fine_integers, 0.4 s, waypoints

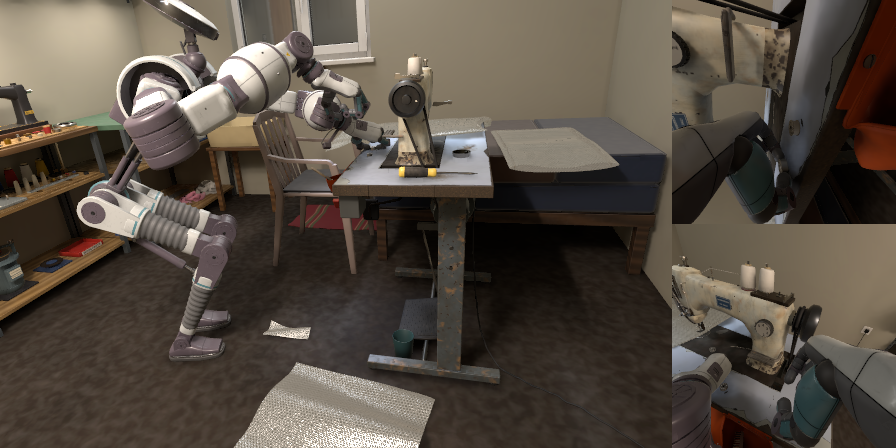R 665 -299 912, 10 33 -94, 96 -28 0, 13, tips 24 34 133, 26 82 135, 8 54 93. L 780 -62 767, 31 71 -64, -93 36 -4, 9, tips 24 -36 133, 26 -77 136, 9 -54 90. Base. Camera 522 -1602 1132, 6 92 -39, 99 -10 -8
66480,-29855,91166,-23205,-17361,-4147,1333,2412,3444,13309,2586,8195,13505,838,5439,9306,77981,-6161,76727,-13342,19115,5755,885,2418,-3606,13292,2627,-7679,13559,894,-5382,8951,0,0,0

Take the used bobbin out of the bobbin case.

66480,-29854,91184,-23136,-17333,-4201,1347,2414,3438,13310,2600,8104,13516,819,5446,9363,77988,-6148,76683,-13341,19110,5758,0,2427,-3952,13191,2734,-7152,13439,895,-5416,8284,-25,1,-1
